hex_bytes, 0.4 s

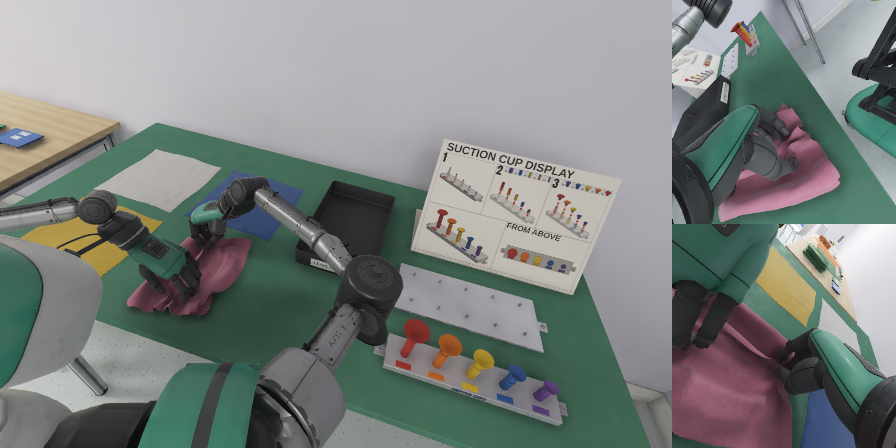R -245 604 563, -4 100 3, -97 -5 23, 0, tips 23 44 121, 25 57 125, 5 39 121, -13 47 122, -28 49 110. L -280 603 411, 0 100 0, -98 0 22, 38, tips 15 -21 125, 21 -73 125, 4 -73 126, -13 -74 122, -28 -76 109. Base. Camera 619, 8 67 74, 99 -11 0

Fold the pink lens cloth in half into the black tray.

800800800800800800FFF8008008008008008008008008008008008008008008008077FF829800800800C557FD7C57FF8008317FF7FF8357FC80083D7F47FF831800800800800
